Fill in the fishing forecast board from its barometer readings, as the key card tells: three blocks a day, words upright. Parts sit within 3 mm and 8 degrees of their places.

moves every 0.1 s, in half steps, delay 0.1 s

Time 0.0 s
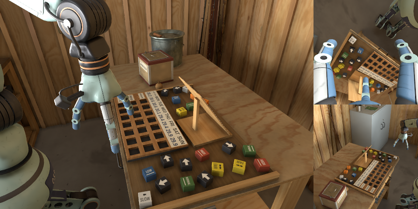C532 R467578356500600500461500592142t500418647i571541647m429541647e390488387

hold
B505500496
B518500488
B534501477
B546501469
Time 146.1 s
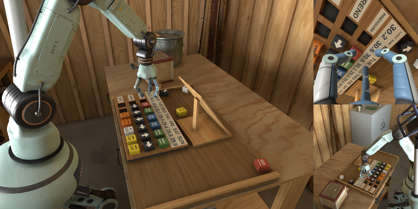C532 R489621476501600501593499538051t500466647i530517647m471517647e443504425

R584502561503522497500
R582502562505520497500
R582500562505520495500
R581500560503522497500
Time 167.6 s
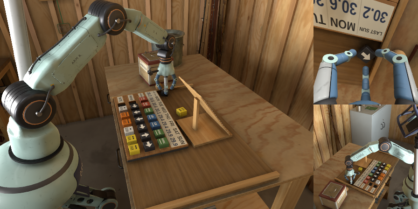C532 R508633504500600500503500600052t500466647i530517647m471517647e457530445

R500508500t500506500m505497500
Rt500506500i495497500m506497500
Rt500506500i495497500m506497500
Rt500502499i497498499m504498499
Rt500504498i494497498m506496497
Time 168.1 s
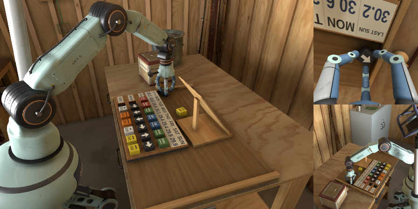C532 R508634504500600500503500600040t500473648i525514647m476514648e458531446

R500498500
R500480500
R498458499500502500500
R482438488500510500500
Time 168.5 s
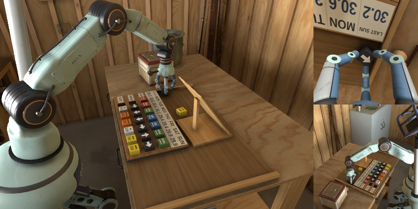C532 R508633504500600500503500600039t500473647i525514647m476514647e457530445

R460432473498524500500
R435448457498544500500
R418474445500562500500
R410492438500570500500
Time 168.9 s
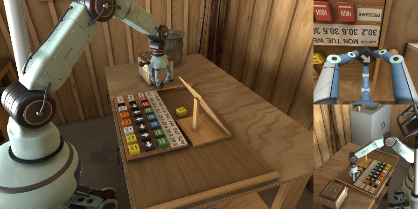C532 R497620497500600500528500596039t500473647i525514647m476514647e451518438

R408498437499570502500
R410500438499568502500
R415502441499566502500
R429506450499552502500
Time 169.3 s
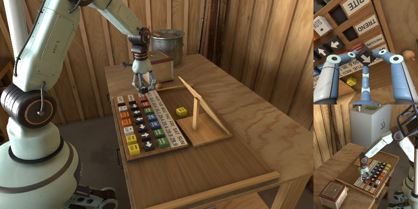C532 R478619483500600500572499570039t500473647i525514647m476514647e440504428

R447512464498536500500
R465518478498520500500
R481520488
R492518494
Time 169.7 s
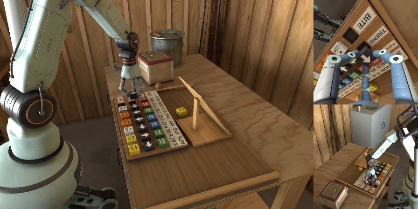C532 R467622476500600500586500551039t500473647i525514647m476514647e435499423

R498514499500500502500
R500508500
R500504500
R500502500
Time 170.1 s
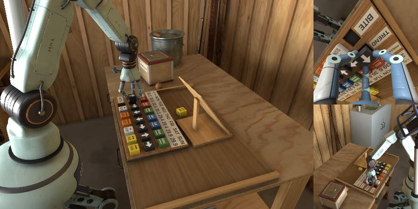C532 R466625476500600500586500551039t500473647i525514647m476514647e435500424

hold
hold
R500506500
R498510500
R498514500
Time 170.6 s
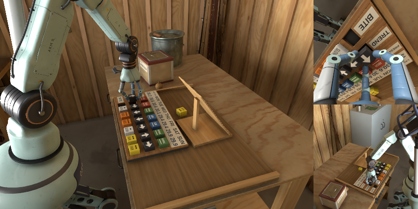C532 R466625476500600500586500551039t500473647i525514647m476514647e436500424

R500514500
R500516500
R500516500
R500514500
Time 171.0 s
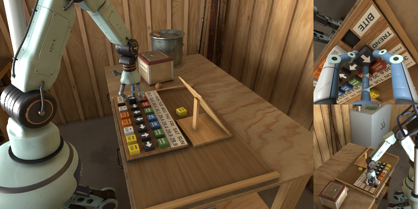C532 R466629476499600500586501551039t500473647i525514647m476514647e437501426

R500512500t500503499i495498498m504498499
R500508500t500501500i498499500m501499500
Rt500499500i501501500m499501500
Rt500497500i503502500m497502500
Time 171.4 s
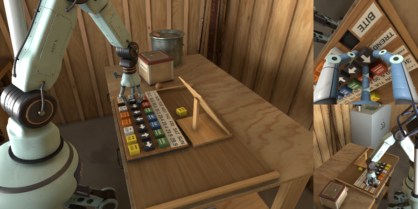C532 R466631476499600500586501551039t500473647i524514647m475514647e438503427

Rt500495500i504502500m496502500
Rt500496500
Rm499501500
Ri500500499m500500499
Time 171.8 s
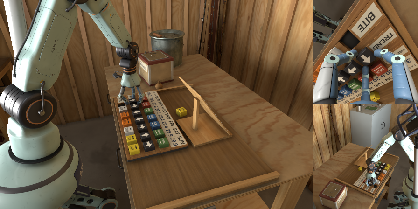C532 R466631476499600500586501551048t500468647i528516647m472516647e438503427

hold
Rt500501499
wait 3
R502480500
R508460498500502500500
R532454488500512498500
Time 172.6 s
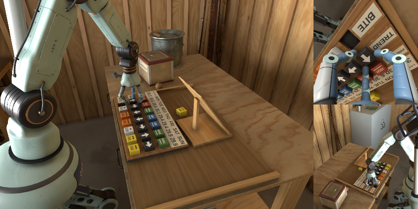C532 R466631476499600500586501551047t500468646i528516646m472516646e437502426

R559460481498524499500t500498500i502501500m498501500
R573476477498532500500
R576490474498536499500
R576498474497538497500
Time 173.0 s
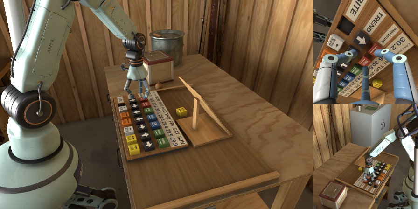C532 R477621472500600499593500537050t500467646i529516646m471516647e438500422

R574500475498538499500
R576500474498538499500
R578500474497538497500
R577500476497536497500
